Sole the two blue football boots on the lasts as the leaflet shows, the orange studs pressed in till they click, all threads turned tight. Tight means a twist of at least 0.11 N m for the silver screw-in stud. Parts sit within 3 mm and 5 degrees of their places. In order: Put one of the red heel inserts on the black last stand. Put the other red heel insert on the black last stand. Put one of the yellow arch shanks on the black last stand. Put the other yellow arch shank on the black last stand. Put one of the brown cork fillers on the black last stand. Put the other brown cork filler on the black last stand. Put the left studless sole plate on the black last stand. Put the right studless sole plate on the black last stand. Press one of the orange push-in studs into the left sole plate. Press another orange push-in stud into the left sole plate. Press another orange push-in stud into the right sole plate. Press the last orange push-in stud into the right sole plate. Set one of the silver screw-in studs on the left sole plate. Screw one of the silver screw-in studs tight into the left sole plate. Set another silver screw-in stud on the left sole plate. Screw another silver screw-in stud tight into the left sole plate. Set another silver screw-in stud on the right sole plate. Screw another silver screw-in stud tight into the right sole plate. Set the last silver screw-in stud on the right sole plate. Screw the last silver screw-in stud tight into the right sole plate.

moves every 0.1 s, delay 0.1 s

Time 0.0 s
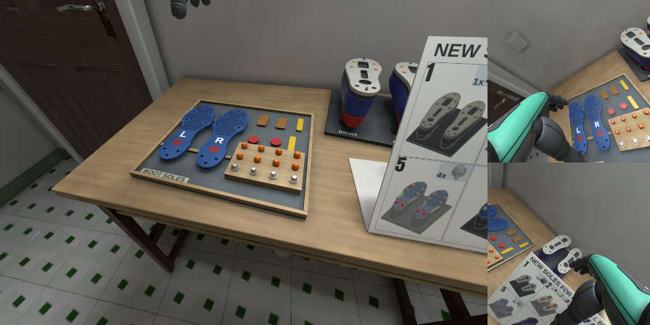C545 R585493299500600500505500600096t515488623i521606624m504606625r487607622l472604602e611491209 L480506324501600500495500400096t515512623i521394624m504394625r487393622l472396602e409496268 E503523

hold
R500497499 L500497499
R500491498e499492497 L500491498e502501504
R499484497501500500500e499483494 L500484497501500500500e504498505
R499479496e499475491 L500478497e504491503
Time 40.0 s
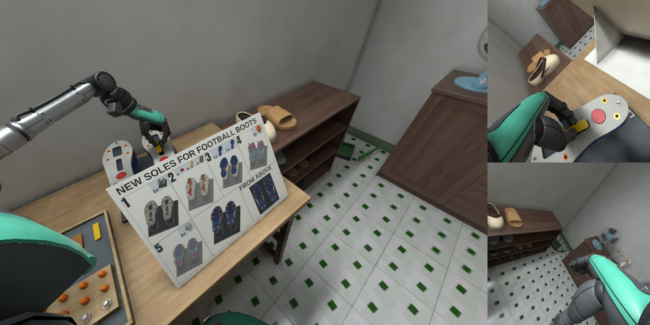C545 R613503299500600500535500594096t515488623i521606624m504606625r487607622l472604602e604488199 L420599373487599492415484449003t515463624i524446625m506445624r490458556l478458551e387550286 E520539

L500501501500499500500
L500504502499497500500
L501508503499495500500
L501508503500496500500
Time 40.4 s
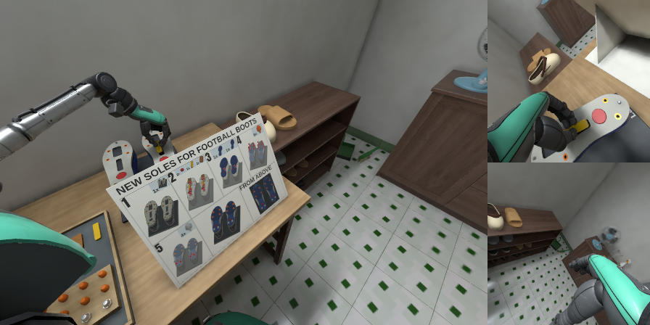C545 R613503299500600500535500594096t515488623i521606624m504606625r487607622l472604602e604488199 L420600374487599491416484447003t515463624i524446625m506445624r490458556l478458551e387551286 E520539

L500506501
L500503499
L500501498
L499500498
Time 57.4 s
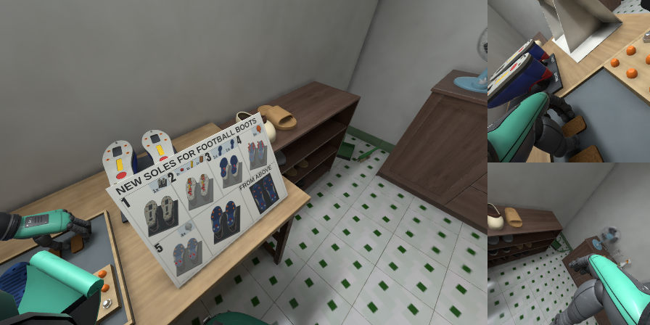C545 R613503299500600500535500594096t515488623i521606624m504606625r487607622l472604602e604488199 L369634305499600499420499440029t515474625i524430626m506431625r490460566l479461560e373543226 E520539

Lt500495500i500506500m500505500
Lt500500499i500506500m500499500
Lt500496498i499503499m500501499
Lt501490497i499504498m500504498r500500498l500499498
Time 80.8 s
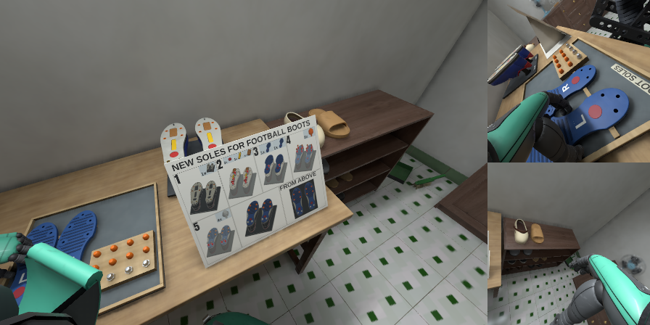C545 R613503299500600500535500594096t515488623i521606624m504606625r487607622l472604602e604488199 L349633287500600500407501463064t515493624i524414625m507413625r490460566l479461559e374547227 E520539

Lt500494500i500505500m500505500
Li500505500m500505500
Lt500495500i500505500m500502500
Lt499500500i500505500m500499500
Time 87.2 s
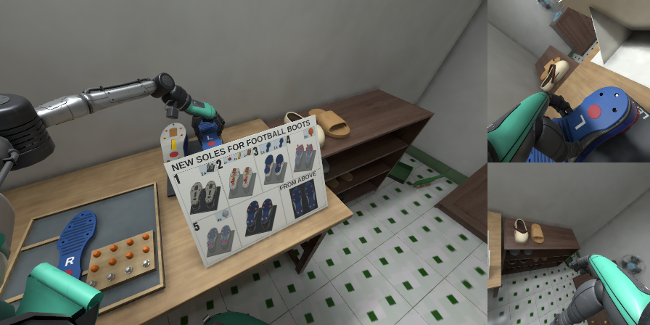C545 R613503299500600500535500594096t515488623i521606624m504606625r487607622l472604602e604488199 L461603389498599511404502472051t515486624i524422625m506418626r490458556l478458550e405539305 E520539

L501500500
L502499501
hold
hold
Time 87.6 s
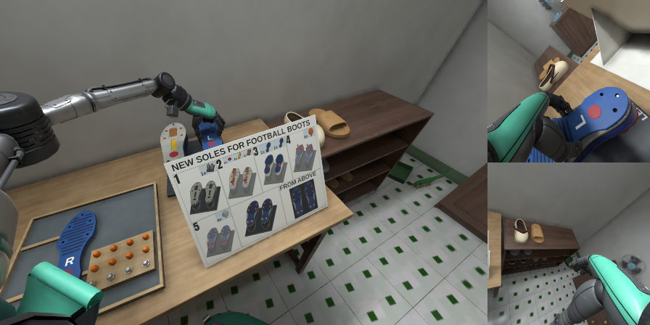C545 R613503299500600500535500594096t515488623i521606624m504606625r487607622l472604602e604488199 L462603390499600509404502472051t515486624i524422625m506418626r490458556l478458551e407539306 E520539

L499499500t500483497i499508499m500509498r500499500
Lt500494500i500503500m500503500
Lt500501500i500499500m500499500r500501500
Lt500501500i500499500r500501500
Lt500501500i500498500m500498500
Lt500502500i500498500m500498500
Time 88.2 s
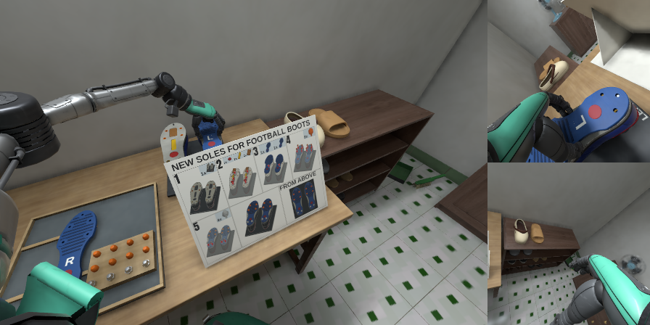C545 R613503299500600500535500594096t515488623i521606624m504606625r487607622l472604602e604488199 L462603390499600509404502472055t516488624i524420625m506417626r490458556l478458550e407540306 E520539

Lt500506500i500494500m500494500r500500501l500501501
Lt499507500i500493500m500494500r500501504l501503503
L500500499t499505500i500494500m500497500l500501504
Lr500501507l501502504
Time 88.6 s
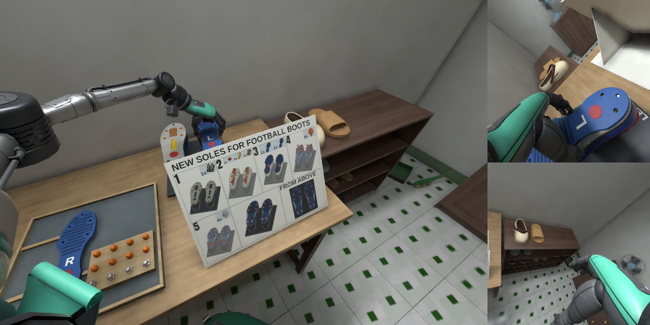C545 R613503299500600500535500594096t515488623i521606624m504606625r487607622l472604602e604488199 L462603390499600509404502472067t515494625i524414625m506411626r490459558l478460552e407539306 E520539

L500499500499500500500l500501505
L500492500497500500500
L500485500495500499500r500500502l500499503
L500483501495500499500r500500502l501500502
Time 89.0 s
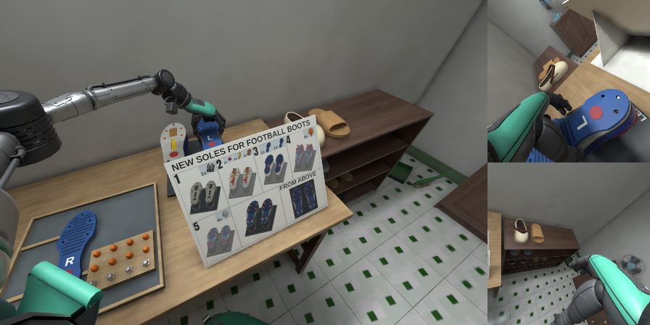C545 R613503299500600500535500594096t515488623i521606624m504606625r487607622l472604602e604488199 L462601390500600506404501472069t515495625i524412625m506411626r490460564l478461558e407539306 E520539

L500486501495500500500
L500491500497500500500
hold
L500499500
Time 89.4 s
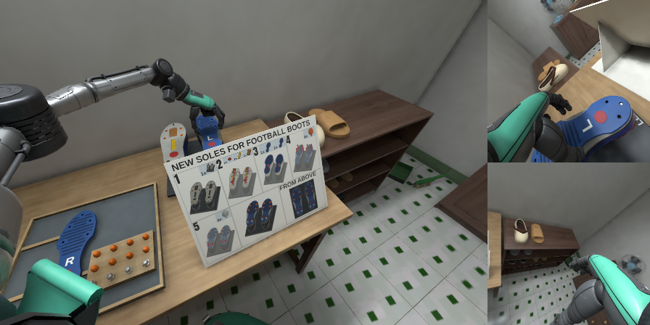C545 R613503299500600500535500594096t515488623i521606624m504606625r487607622l472604602e604488199 L462596389500600501404501472069t515495625i524412625m506411626r490460566l479461559e410538308 E520539

hold
L500501500
L500507500
L499512501
L499512501
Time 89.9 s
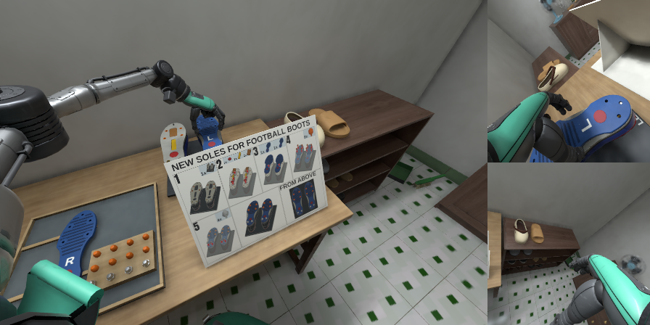C545 R613503299500600500535500594096t515488623i521606624m504606625r487607622l472604602e604488199 L462598390500600501404501472069t515495625i524412625m506411626r490460566l479461559e410538308 E520539

L499510500
L500508499
L500507499
L499504499
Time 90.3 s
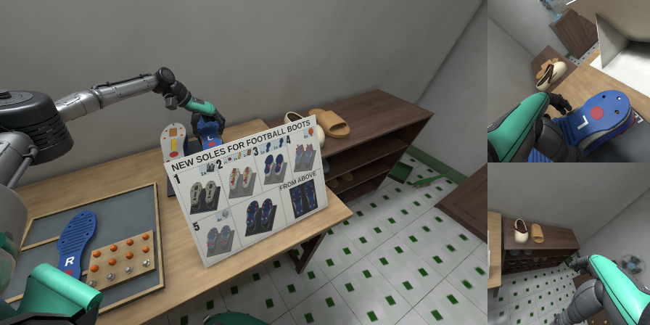C545 R613503299500600500535500594096t515488623i521606624m504606625r487607622l472604602e604488199 L461602390500600501404500472069t515495625i524412625m506411626r490460566l479461559e411540308 E520539

L498501500
L497499500
L497499499
L497499499
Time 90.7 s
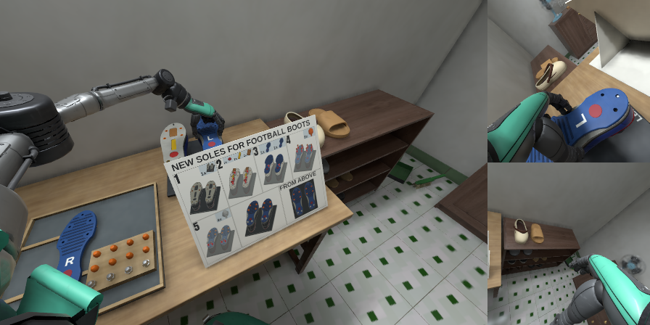C545 R613503299500600500535500594096t515488623i521606624m504606625r487607622l472604602e604488199 L460603390500600501404500472069t515495625i524412625m506411626r490460566l479461559e410541308 E520539

L498499499
hold
Lm500501499
L503500501
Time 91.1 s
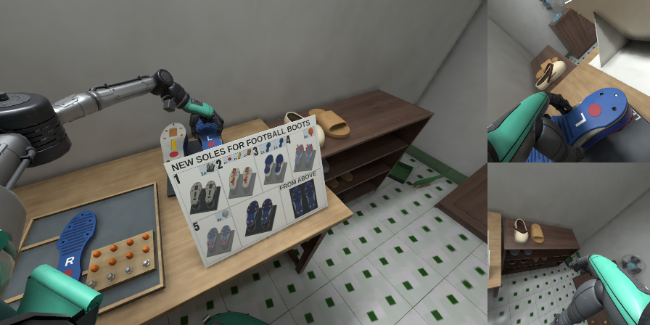C545 R613503299500600500535500594096t515488623i521606624m504606625r487607622l472604602e604488199 L460603389500600501404500472069t515495625i524412625m506411626r490460566l479461559e410541307 E520539

L507500502
L507500502
L505499501
L503499501
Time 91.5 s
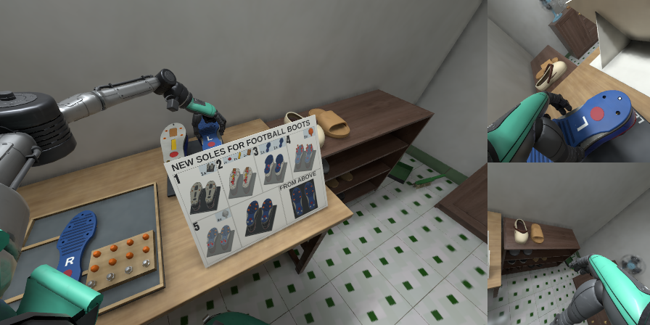C545 R613503299500600500535500594096t515488623i521606624m504606625r487607622l472604602e604488199 L462603390500600501404500472068t515495625i524412625m506412625r490460566l479461559e411541308 E520539

L503499501
L503500501
L503500500t500499500
L502500500
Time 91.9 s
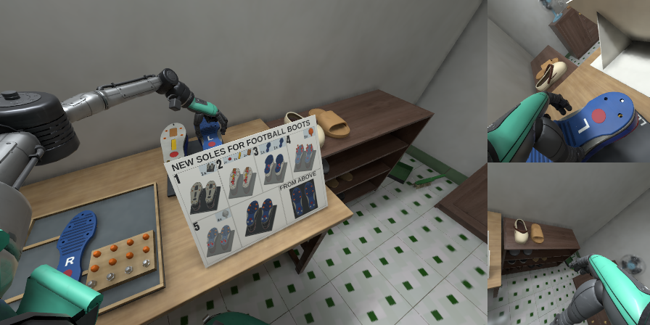C545 R613503299500600500535500594096t515488623i521606624m504606625r487607622l472604602e604488199 L463603391500600501404500472069t515496624i524412625m506412625r490460566l479461559e412541309 E520539

L500499500
L495495499e497494499
L492490497
L493485498
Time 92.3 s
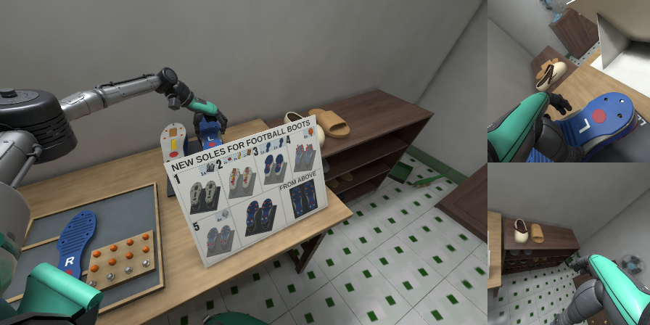C545 R613503299500600500535500594096t515488623i521606624m504606625r487607622l472604602e604488199 L462601390500600501404501472068t515495624i524412625m506412625r490460566l479461559e412540309 E520539

L497484499
L500489500
hold
L500499500
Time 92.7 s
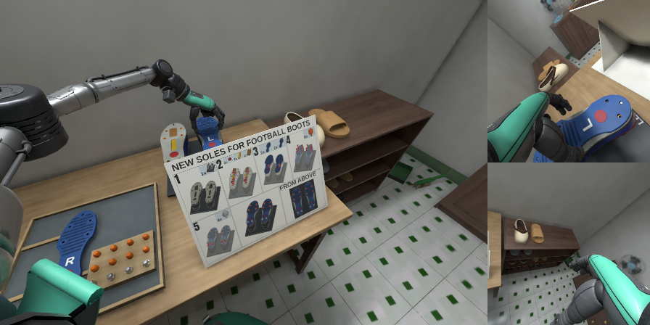C545 R613503299500600500535500594096t515488623i521606624m504606625r487607622l472604602e604488199 L461596390500600501404501472068t515495624i524412625m506412625r490460566l479461559e410538308 E520539

hold
hold
hold
L492500491t500498500i500501500m500501500
L482500481t500491500i500504500m500504500r500500499l500499499
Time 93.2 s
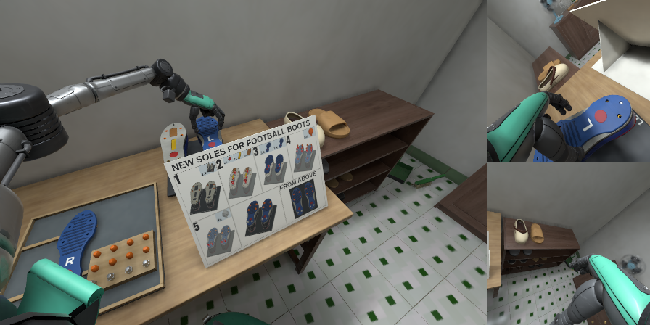C545 R613503299500600500535500594096t515488623i521606624m504606625r487607622l472604602e604488199 L461596389500600501404501472068t515495624i524412625m506412625r490460566l479461559e410538308 E520539

L472500470500499500500t500498500i500501500m500501500r499500500l500499500
L466500464t500491500i500505500m500505500r500500499l500500499
L462500461500499499500t500503500i500499500m500499500r500500501l500500501
L462500460499499499500
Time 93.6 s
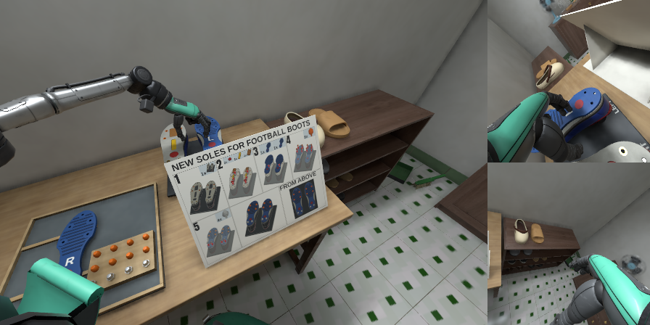C545 R613503299500600500535500594096t515488623i521606624m504606625r487607622l472604602e604488199 L449596377500600502404501471057t515488625i524416625m506416625r490460565l479461559e395537298 E520539

L462500460499499500500l500500501
L463501460499499500500
L462501460499499500500
L462501460499499500500
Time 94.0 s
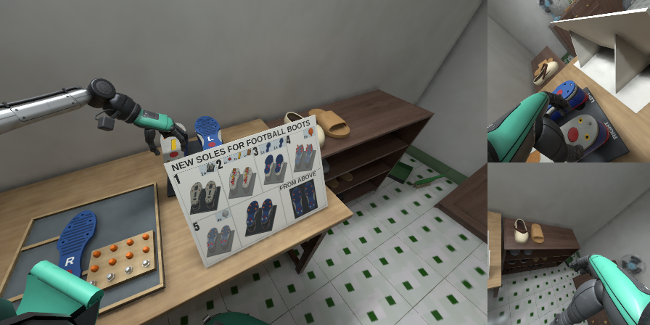C545 R613503299500600500535500594096t515488623i521606624m504606625r487607622l472604602e604488199 L432597360500600502405501469063t515492625i524414625m506414625r490460566l479461560e381537279 E520539

Re500500499 L462503460499499500500e483502455
L462505460
L463508461499499500500
L463511460
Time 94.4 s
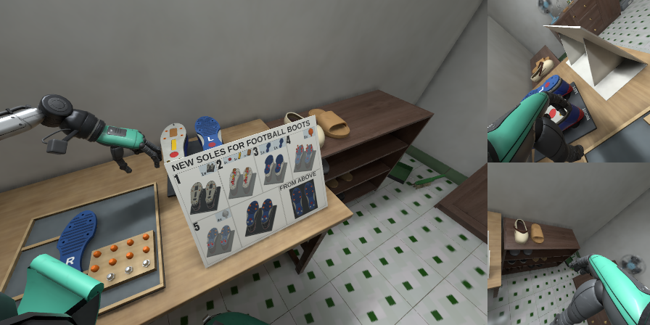C545 R613503299500600500535500594096t515488623i521606624m504606625r487607622l472604602e604488199 L416598343500600502405501467064t515492625i524414625m506414625r490460566l479461560e373537260 E520539

L463513461499499500500
L463515462
L464516462499499500500e501503464
L464517462
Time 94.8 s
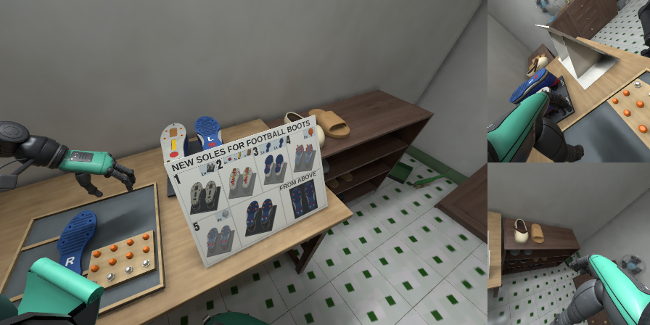C545 R613503299500600500535500594096t515488623i521606624m504606625r487607622l472604602e604488199 L400605326500600501406500466064t515492625i524414625m506414625r490460566l479461560e371537242 E520539

L464516463499499500500
L464516463499499500500
L464516463500499500500
L465517463500499500500
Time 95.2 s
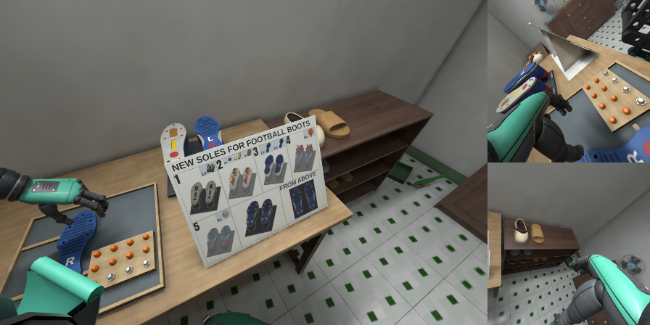C545 R613503299500600500535500594096t515488623i521606624m504606625r487607622l472604602e604488199 L385612310500600501406501465064t515492625i524414625m506414625r490460566l479461560e373538228 E520539

L469522467
L474528473
L484527484499499501500
L494523494
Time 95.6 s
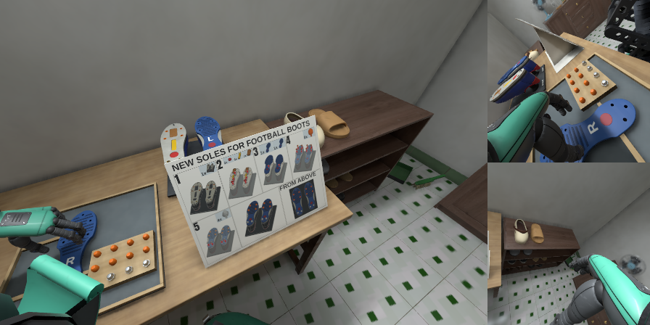C545 R613503299500600500535500594096t515488623i521606624m504606625r487607622l472604602e604488199 L372622297500600501407501464064t515492625i524414625m506414625r490460566l479461560e375540220 E520539

L499513499
hold
hold
hold
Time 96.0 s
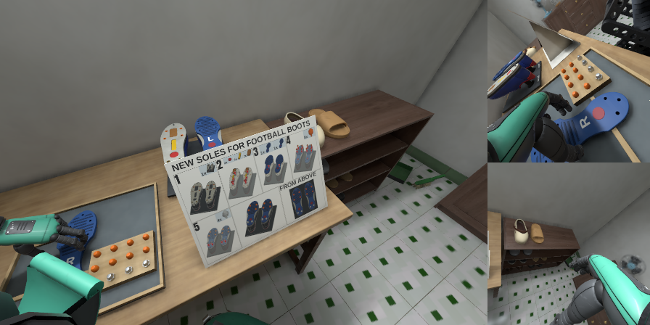C545 R613503299500600500535500594096t515488623i521606624m504606625r487607622l472604602e604488199 L372627296500600500407500463064t515492625i524414625m506414625r490460566l479461560e375542221 E520539

L500508500
L500515500
L500514500
L500510500
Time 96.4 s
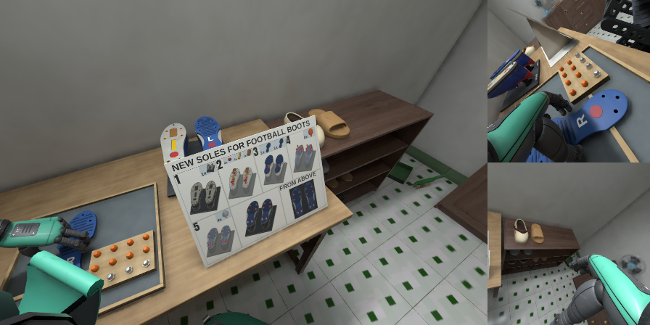C545 R613503299500600500535500594096t515488623i521606624m504606625r487607622l472604602e604488199 L372631296500600500407500463064t515492625i524414625m506414625r490460566l479461560e374543222 E520539

hold
L500501500
hold
Lt500495500i500505500m500505501
hold
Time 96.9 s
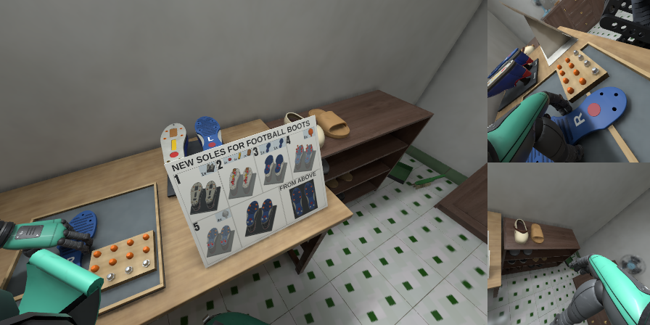C545 R613503299500600500535500594096t515488623i521606624m504606625r487607622l472604602e604488199 L372633296500600500407500463064t515492625i524414625m506414625r490460566l479461560e374544223 E520539

Li500505500m500501500
Lt500496500i500505500m500498500
Lt500501500i500505500
Li500505500
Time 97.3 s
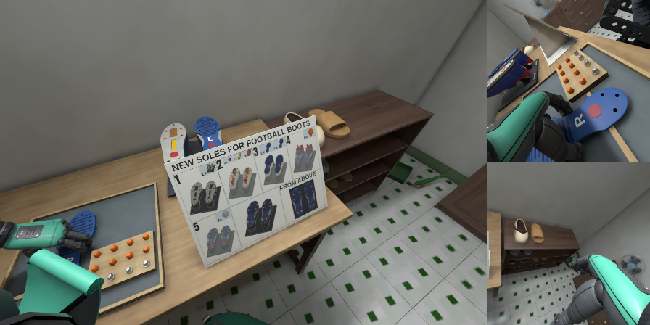C545 R613503299500600500535500594096t515488623i521606624m504606625r487607622l472604602e604488199 L372633296500600500407500463056t515488625i524419625m506416625r490460566l479461560e374544223 E520539

Lt500496500i500502500m500503500r500500499
Lt501485499i499504500m500507499r500500497l500500498
Lt502476497i499507499m500511498l501500497
Lt502478496i499510498m500510498r500500497
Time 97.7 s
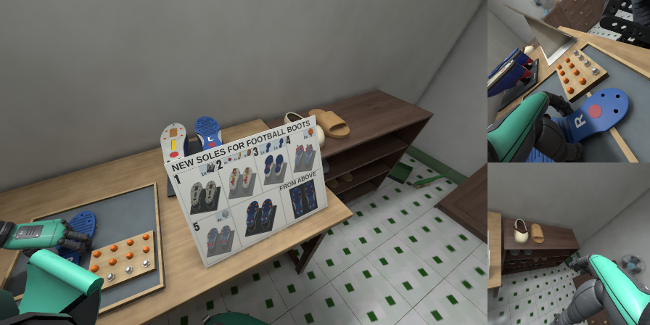C545 R613503299500600500535500594096t515488623i521606624m504606625r487607622l472604602e604488199 L372633296500600500407500463053t515487625i524421626m506417626r490460565l479461559e374544223 E520539

L500498500t501478496i499513498m500512498r500500497l501499497
L500494500r500500497
L500490500r500500497l500500498
L501486500r500500497l500500498
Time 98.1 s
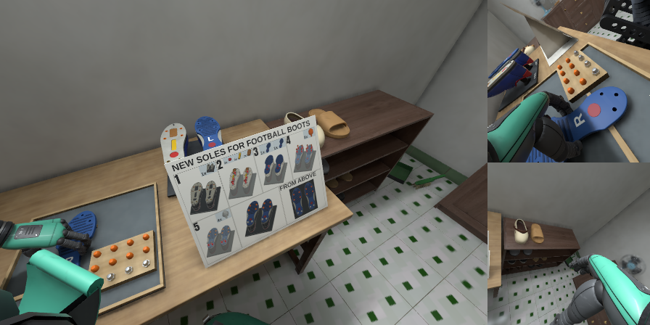C545 R613503299500600500535500594096t515488623i521606624m504606625r487607622l472604602e604488199 L371632296500600500407500463051t515485625i524421625m507418625r490460561l479460556e374544223 E520539

L502478502
L504466505r500499497l500499498e502493492
L510464514501501500500e500492498
L519471528e496495512
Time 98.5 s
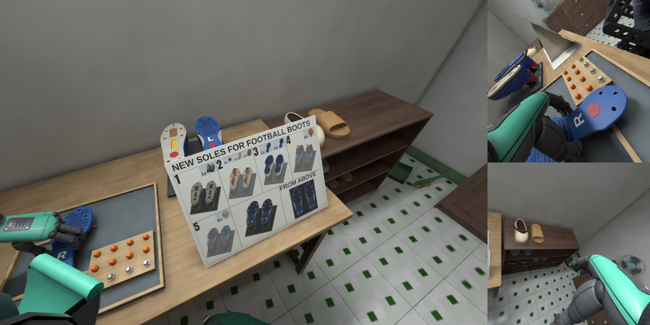C545 R613503299500600500535500594096t515488623i521606624m504606625r487607622l472604602e604488199 L372622297500600500407500463051t515486625i524421625m507418626r491460559l479460553e375541220 E520539

L526478538501501500500r499499499l500499498
L527481541501501500500
L527480541501502500500
L528480540m499511497r500499499
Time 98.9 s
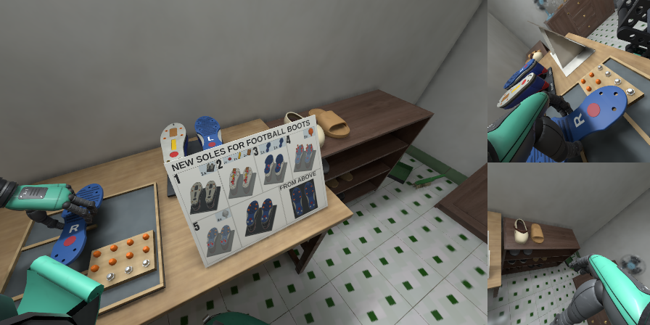C545 R613503299500600500535500594096t515488623i521606624m504606625r487607622l472604602e604488199 L382612311499600502407500465051t515486625i524421625m507418626r490459557l478459551e373539227 E520539

L528480540502501500500
L527480540503501500500
L527480540
L527481541502501500500
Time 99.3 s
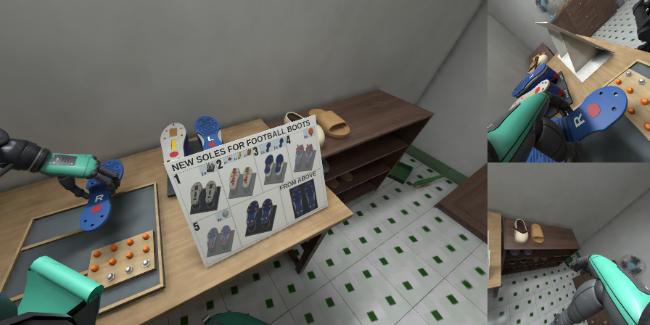C545 R613503299500600500535500594096t515488623i521606624m504606625r487607622l472604602e604488199 L394603329499600504406501467051t515486625i524422625m506418625r490458556l478458551e371538241 E520539

L528484542502502500500
L528487542
L529490542502501500500
L529493542
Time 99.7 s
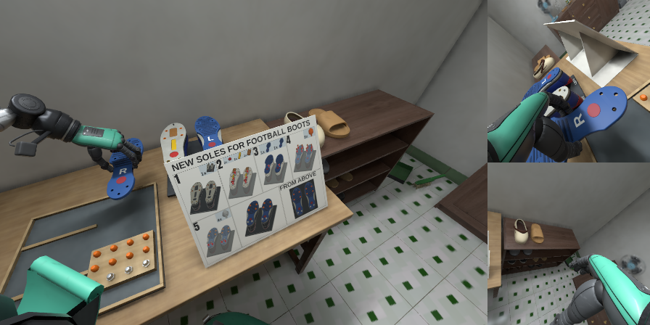C545 R613503299500600500535500594096t515488623i521606624m504606625r487607622l472604602e604488199 L406596347500600505405501469051t515486625i524422625m506418625r490458556l478458551e373537258 E520539

L529496543502501500500
L530498543502501501500
L529501542502501501500
L527503540502502500500e525498540
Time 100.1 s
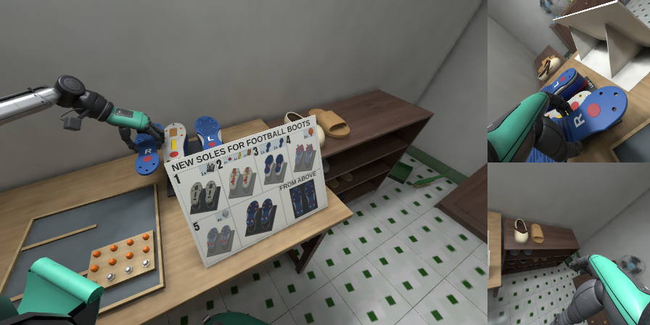C545 R613503299500600500535500594096t515488623i521606624m504606625r487607622l472604602e604488199 L419594365499600507405502470051t515486625i524422625m506418625r490458556l478458551e379537277 E520539

L522507533502501500500
L514512521
L506513510502500501500
hold
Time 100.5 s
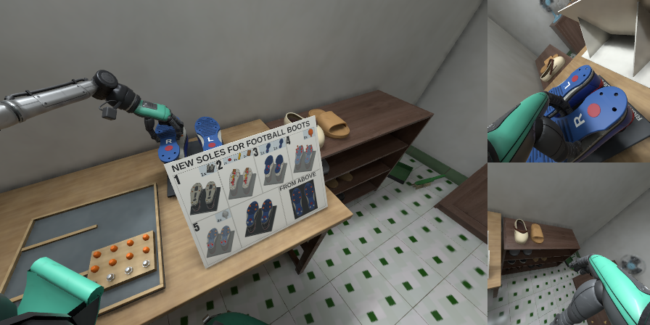C545 R613503299500600500535500594096t515488623i521606624m504606625r487607622l472604602e604488199 L428598379499600508404502472051t515486625i524422625m506418625r490458556l478458551e389537291 E520539

hold
hold
hold
L501502500
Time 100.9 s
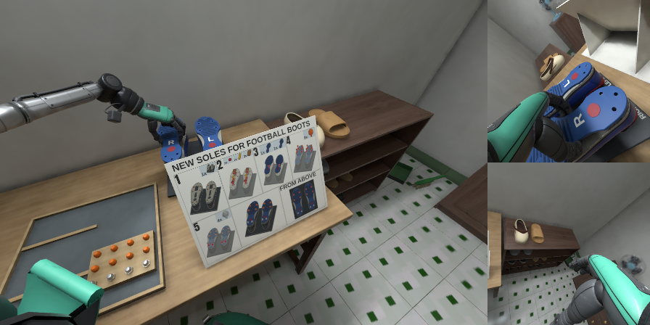C545 R613503299500600500535500594096t515488623i521606624m504606625r487607622l472604602e604488199 L429600380499600509404502472051t515486625i524422625m506418625r490458556l478458551e390538292 E520539

L501505500
L501506499
L500505499
L500503499
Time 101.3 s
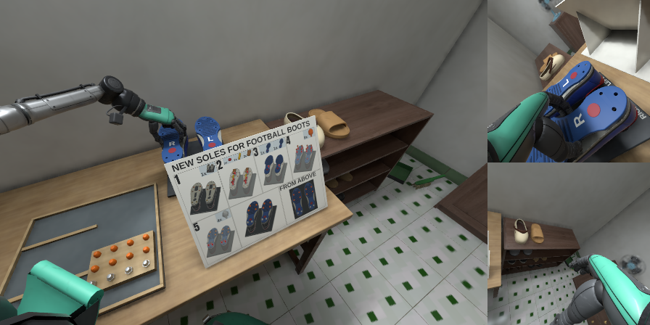C545 R613503299500600500535500594096t515488623i521606624m504606625r487607622l472604602e604488199 L429602380499600509404502472051t515486625i524422625m506418625r490458556l478458551e390538292 E520539

L499502500
L500501501
L502500501
L502499500
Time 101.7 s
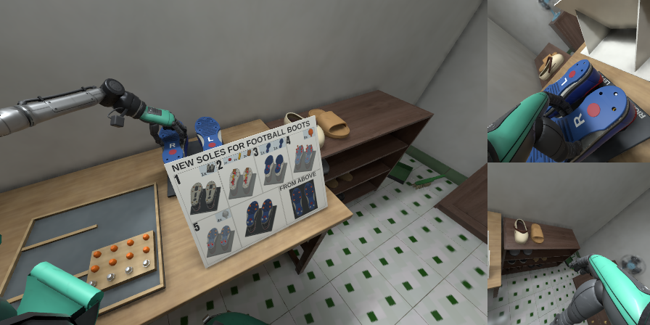C545 R613503299500600500535500594096t515488623i521606624m504606625r487607622l472604602e604488199 L429603380499600509404502472051t515486625i524422625m506418625r490458556l478458551e390539292 E520539

L501499499
L499499498
L498499499
L498499500498500499500
